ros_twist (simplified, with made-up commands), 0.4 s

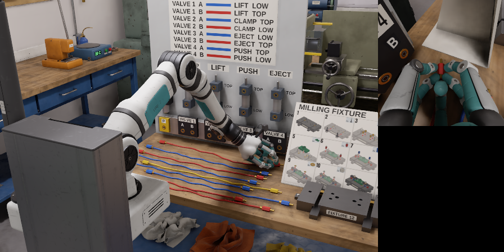R 748 -209 20, 29 -71 -64, -74 25 -62, 21, tips 0 -25 147, 23 -7 147, 7 8 145, 12 -17 93, -9 -4 145. Base. Camera -719 -664 799, 81 45 -38, 47 -88 -3

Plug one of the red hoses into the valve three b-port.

twist: {linear: {x: -0.007, y: 0.002, z: -0.007}, angular: {x: -0.01, y: -0.01, z: 0.02}}
gripper: {position: 0.006}
thumb: {thumb_x: 0.000, thumb_y: 0.000, thumb_z: 0.000}
index: {index_x: 0.000, index_y: 0.000, index_z: 0.000}
middle: {middle_x: 0.000, middle_y: 0.000, middle_z: 0.000}
ring: {ring_x: 0.000, ring_y: 0.000, ring_z: 0.000}
little: {little_x: 0.000, little_y: 0.000, little_z: 0.000}
cmd_vel: {linear: {x: 0.000, y: 0.000}, angular: {z: 0.000}}
